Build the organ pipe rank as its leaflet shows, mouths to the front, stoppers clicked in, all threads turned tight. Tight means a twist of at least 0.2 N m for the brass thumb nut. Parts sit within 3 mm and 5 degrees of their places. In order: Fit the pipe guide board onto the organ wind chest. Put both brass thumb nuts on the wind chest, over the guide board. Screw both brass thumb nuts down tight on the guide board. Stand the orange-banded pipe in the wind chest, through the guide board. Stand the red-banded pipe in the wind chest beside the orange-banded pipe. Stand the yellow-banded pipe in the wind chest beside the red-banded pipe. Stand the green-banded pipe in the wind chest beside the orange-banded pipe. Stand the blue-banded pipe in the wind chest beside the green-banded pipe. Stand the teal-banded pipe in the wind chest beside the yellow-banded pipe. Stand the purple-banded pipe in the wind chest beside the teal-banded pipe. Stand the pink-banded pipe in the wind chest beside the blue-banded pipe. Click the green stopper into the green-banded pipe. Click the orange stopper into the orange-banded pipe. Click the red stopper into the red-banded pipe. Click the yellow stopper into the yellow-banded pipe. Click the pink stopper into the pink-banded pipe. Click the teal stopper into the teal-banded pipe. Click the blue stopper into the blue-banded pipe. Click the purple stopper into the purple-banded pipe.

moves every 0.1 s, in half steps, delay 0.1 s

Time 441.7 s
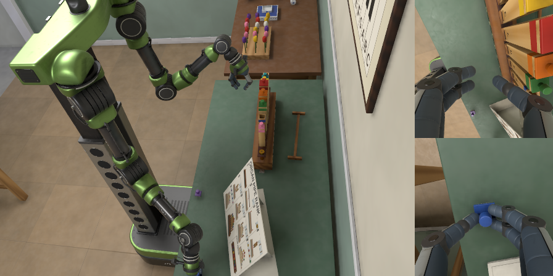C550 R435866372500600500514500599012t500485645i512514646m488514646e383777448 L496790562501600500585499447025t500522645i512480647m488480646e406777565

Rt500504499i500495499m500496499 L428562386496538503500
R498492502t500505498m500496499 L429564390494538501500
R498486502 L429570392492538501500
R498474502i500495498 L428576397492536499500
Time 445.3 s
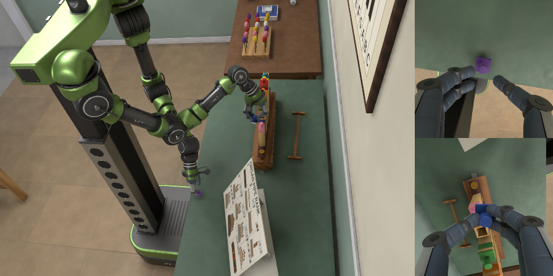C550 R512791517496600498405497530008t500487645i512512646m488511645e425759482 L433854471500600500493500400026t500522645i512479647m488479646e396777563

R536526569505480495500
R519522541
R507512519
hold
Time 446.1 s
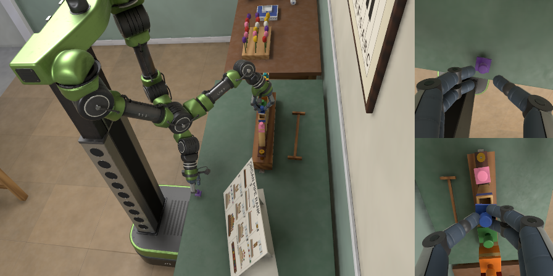C550 R520795531499600500401499516008t500487645i512512646m488512646e430753489 L433854471500600500493500400026t500522645i512479647m488479646e396777563

R498502498
R495510497501496492500
R493520497500492486500
R493524497500492486500
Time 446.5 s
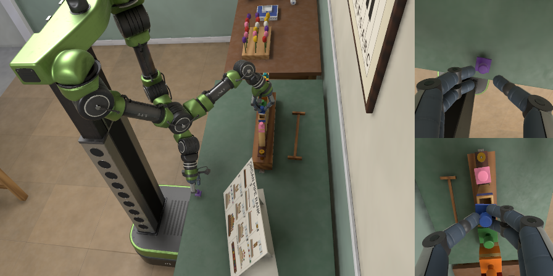C550 R520796531501600500401501515008t500487645i512512646m488512646e428755488 L433854471500600500493500400026t500522645i512479647m488479646e396777563

R496520499
R498516498
R498512498
R498512498
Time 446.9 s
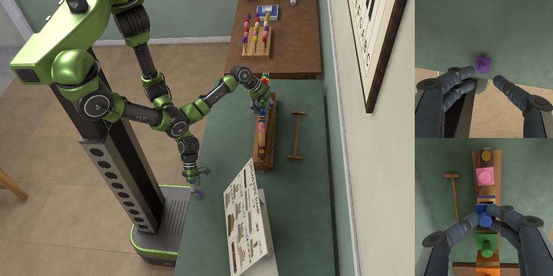C550 R519799531506600500401506513008t500487645i512512646m488512646e426757487 L433854471500600500493500400026t500522645i512479647m488479646e396777563

R498510498
hold
R498502500
hold
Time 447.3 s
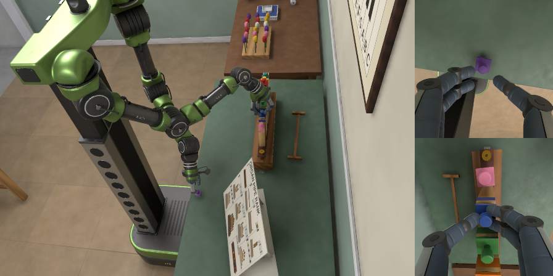C550 R519801531506600500401506513008t500487645i512512646m488512646e426757487 L433854471500600500493500400026t500522645i512479647m488479646e396777563

hold
hold
R498504498
R498510498
R496520499
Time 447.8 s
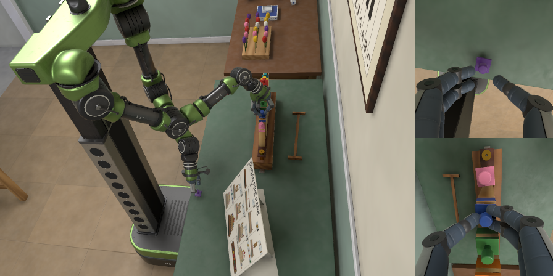C550 R520802531506600500401506513008t500487645i512512646m488512646e426757487 L433854471500600500493500400026t500522645i512479647m488479646e396777563

R498526498
R498528498
R496530499
R495530497t500508497m500496498
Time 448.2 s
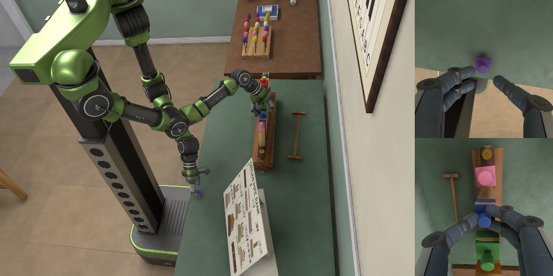C550 R520804531507600500401507513008t500485645i512511645m488510645e426757487 L433854471500600500493500400026t500522645i512479647m488479646e396777563

R496526499t500508497m500498499
R497518496t500503499i500500501m500500501
R496508499t500500499i500502501m500502501
R496500499t500499500i500503501m500503501
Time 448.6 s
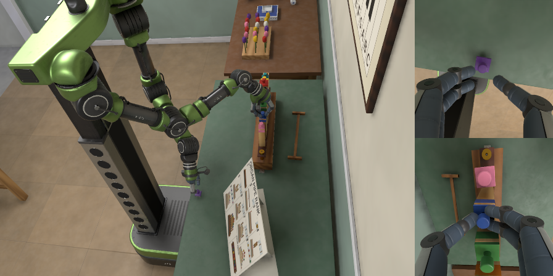C550 R520804531506600500401506513009t500484645i512510644m488509644e427756487 L433854471500600500493500400026t500522645i512479647m488479646e396777562

R496496499t500498500i500505501m500505501
R496494499t500497500i500507501m500507501
R496490499t500491500i500514502m500515502
R496482499i500515502m500516502
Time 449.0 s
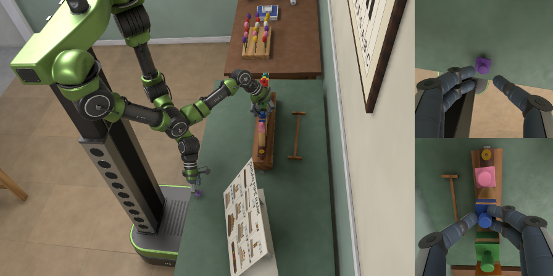C550 R520804531506600500401506513016t500481645i512515645m488514645e426757487 L434854471500600500493500400026t500522645i512479647m488479646e396778563

R498470498i500510502m500510501
R498454498i500503501m500503501
R498442498
R498454500
